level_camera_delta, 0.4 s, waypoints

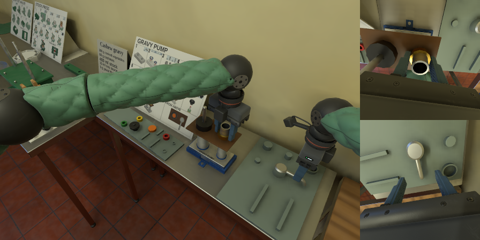R 345 558 380, 0 100 0, 64 0 77, 65. L 124 491 474, 0 100 0, 68 0 -73, 42. Base. Camera 637, -2 68 74, 100 3 0

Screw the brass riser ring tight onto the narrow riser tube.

R500500500 L501503500500603500490 B500500500
